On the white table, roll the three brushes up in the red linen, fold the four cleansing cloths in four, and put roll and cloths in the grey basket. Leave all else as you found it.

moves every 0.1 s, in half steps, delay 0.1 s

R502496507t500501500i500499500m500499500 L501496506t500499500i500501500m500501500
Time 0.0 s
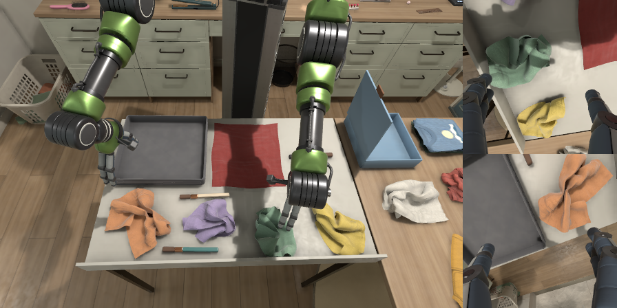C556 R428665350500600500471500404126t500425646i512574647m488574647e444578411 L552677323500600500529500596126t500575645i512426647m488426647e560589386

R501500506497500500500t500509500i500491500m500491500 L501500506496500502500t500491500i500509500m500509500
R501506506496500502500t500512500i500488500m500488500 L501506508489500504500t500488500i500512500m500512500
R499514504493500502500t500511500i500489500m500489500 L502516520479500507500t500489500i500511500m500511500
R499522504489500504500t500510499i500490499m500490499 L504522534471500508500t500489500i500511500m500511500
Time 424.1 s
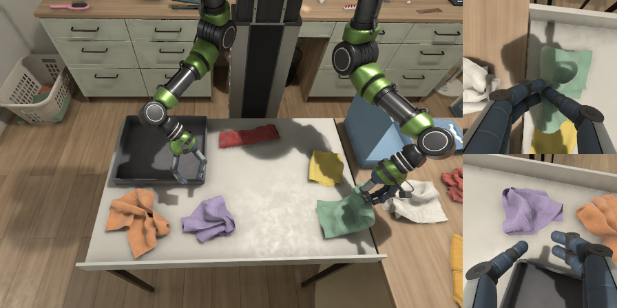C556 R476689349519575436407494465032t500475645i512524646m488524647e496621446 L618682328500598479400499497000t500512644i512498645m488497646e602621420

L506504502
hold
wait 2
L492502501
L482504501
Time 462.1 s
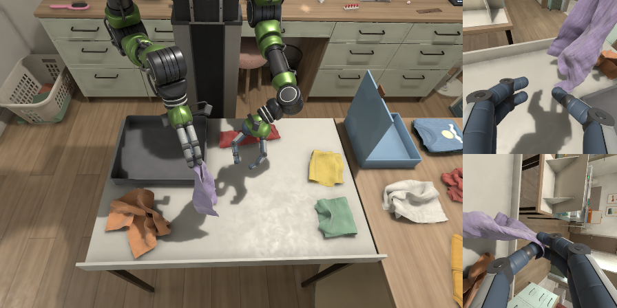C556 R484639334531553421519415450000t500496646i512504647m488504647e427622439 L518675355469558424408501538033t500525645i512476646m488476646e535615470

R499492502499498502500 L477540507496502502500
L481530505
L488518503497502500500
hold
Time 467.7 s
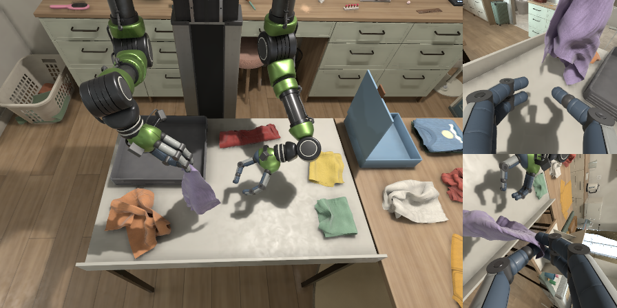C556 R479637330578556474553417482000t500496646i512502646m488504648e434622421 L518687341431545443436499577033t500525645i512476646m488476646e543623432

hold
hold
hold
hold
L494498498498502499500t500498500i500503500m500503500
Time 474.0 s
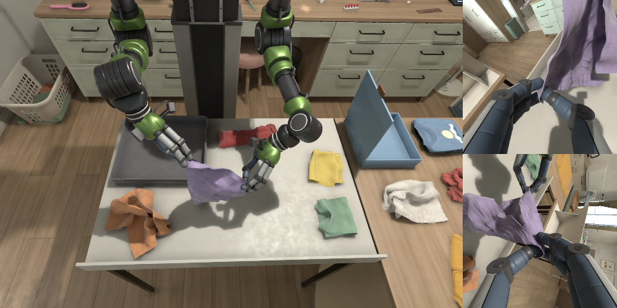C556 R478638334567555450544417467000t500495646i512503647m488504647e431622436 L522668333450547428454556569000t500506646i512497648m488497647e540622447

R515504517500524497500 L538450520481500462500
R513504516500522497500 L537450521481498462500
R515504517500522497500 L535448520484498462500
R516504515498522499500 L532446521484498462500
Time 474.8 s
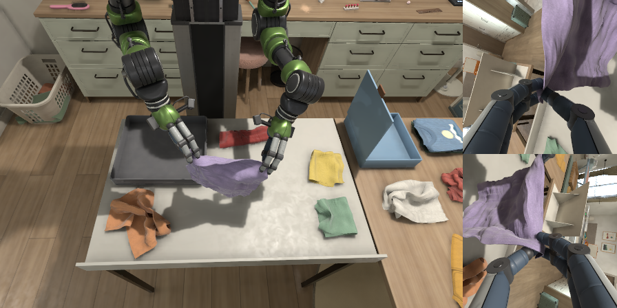C556 R482640338554554435534416458000t500495646i512503647m488504647e427621443 L533653339470551419482580557000t500506646i512498648m488497647e539619458

R517502511498518499500 L522448517491498463500
R517502511498514499500 L519452515493498467500
R513500510498512499500 L514462511497498472500
R509500507500508500500 L511470509497498478500
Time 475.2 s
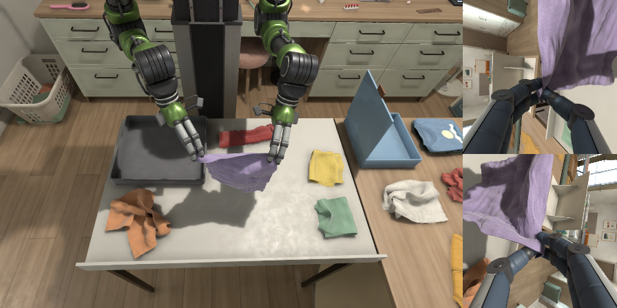C556 R485640340547553429529415456000t500495646i512504647m488504647e424621444 L538644342483552416501585553000t500506646i512497648m488497647e541618463

hold
hold
R502500501
hold
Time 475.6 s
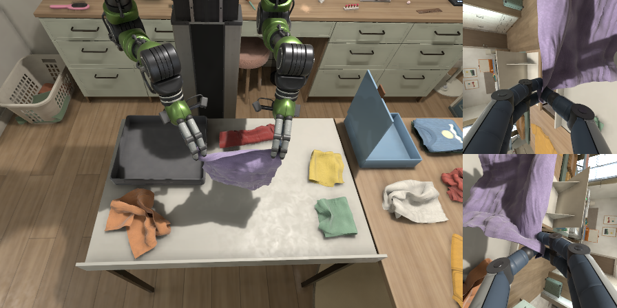C556 R486640341545553428528415455000t500495646i512504647m488504647e424621444 L539641342488553416507585552000t500506646i512497648m488497647e542618464

hold
hold
hold
hold
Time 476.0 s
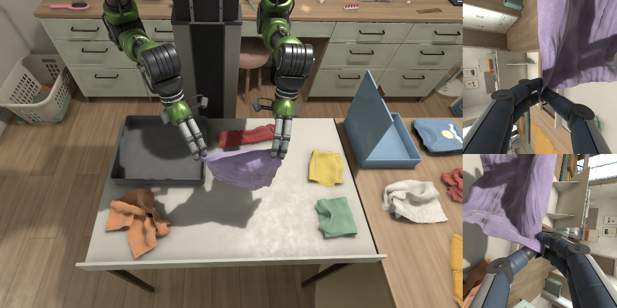C556 R486640341545553428528415455000t500495646i512504647m488504647e424621444 L539641342488553416507585552000t500506646i512497648m488497647e542618464

hold
hold
hold
hold
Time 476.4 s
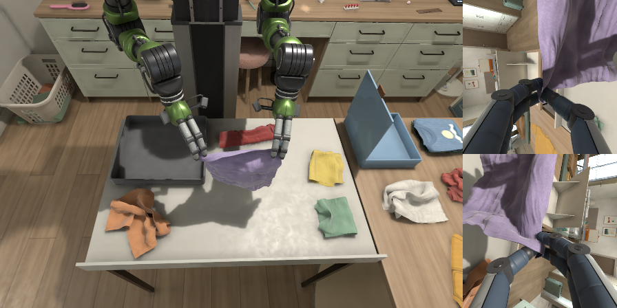C556 R486640341545553428528415455000t500495646i512504647m488504647e424621444 L539641342488553416507585552000t500506646i512497648m488497647e542618464

hold
hold
hold
hold
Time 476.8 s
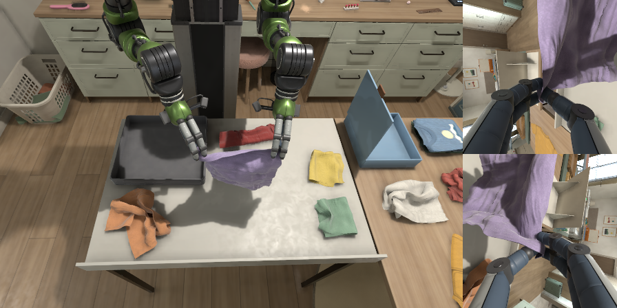C556 R486640341545553428528415455000t500495646i512504647m488504647e424621444 L539641342488553416507585552000t500506646i512497648m488497647e542618464

hold
hold
hold
hold
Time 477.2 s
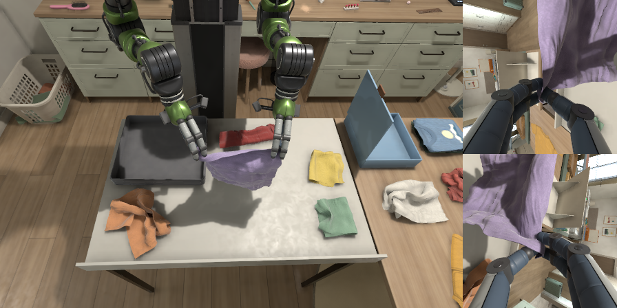C556 R486640341545553428528415455000t500495646i512504647m488504647e424621444 L539641342488553416507585552000t500506646i512497648m488497647e542618464

hold
hold
hold
hold
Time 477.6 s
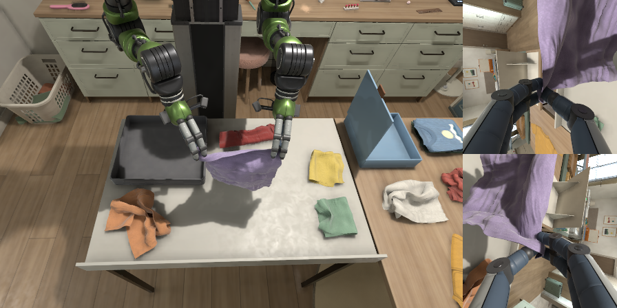C556 R486640341545553428528415455000t500495646i512504647m488504647e424621444 L539641342488553416507585552000t500506646i512497648m488497647e542618464

hold
R497514500500502500500 L496498499500502500500
R494532498500504500500 L490496497500506500500
R492554497500508500500 L483494492500508500500
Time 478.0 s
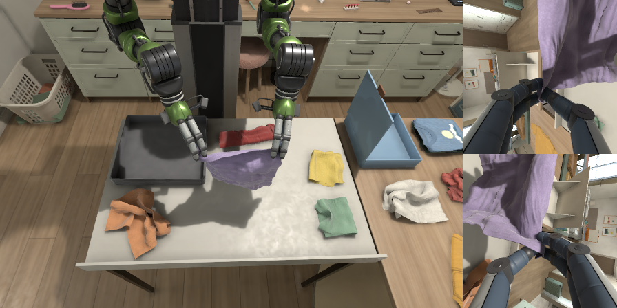C556 R486641341545553428527415455000t500495646i512504647m488504647e424621444 L538641342487553416507585552000t500506646i512497648m488497647e542618464

R494570495500510500500 L480492487500510500500
R495580493499512502500 L478492485500510500500
R501584493499514502500 L480494484500510497500
R508584493499516502500 L481494485500510497500
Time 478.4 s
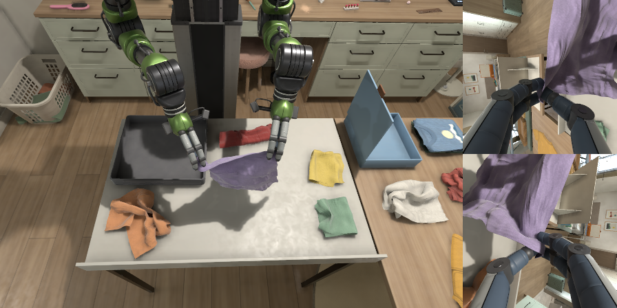C556 R485653339540553425525415453000t500496646i512504647m488504647e423621446 L535640340483553417510585552000t500506646i512497648m488497647e543619461

R518582494500516500500 L484494485500508500500
R529578495500516500500 L487494484500508500500
R539574493500516500500 L487494484
R548570495500516500500 L487494484500506500500
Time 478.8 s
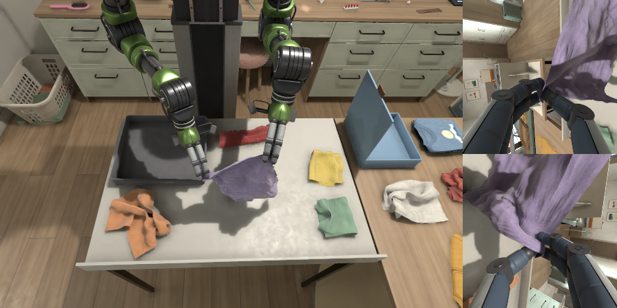C556 R489668338532553421521415451000t500495646i512504647m488504647e423621442 L532639337479553418513585551000t500506646i512498648m488497647e543620456

R553566494500516500500 L487494484500508500500
R558562498501516498500 L486494486500508500500
R561558497501514498500 L486492486500508500500
R562552499501514498500 L486492489500506500500
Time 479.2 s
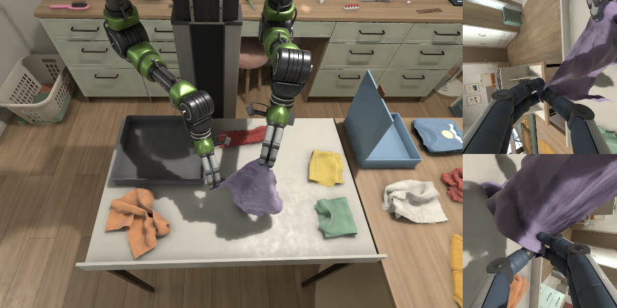C556 R498678336525553419515415450000t500495646i512504648m488504647e428622435 L530639334476553419515585551000t500506646i512498648m488497647e544621452

R560544499500512500500 L486492489500506500500
R548532500 L488494493500506500500
R537522501500506500500 L491494495
R522512502i500486493
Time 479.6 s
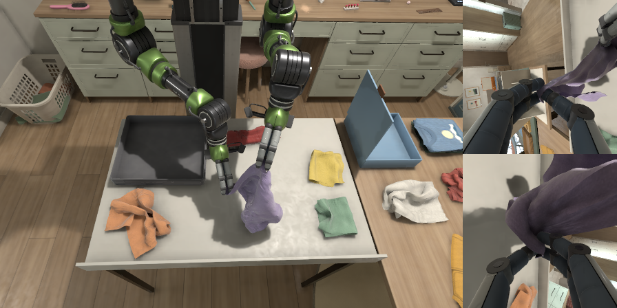C556 R506684336521552417513415449000t500496646i512505648m488504647e432623430 L528638332474553420517585551000t500506646i512498648m488497647e544621450

L496496502
hold
R497502500502500501500
hold
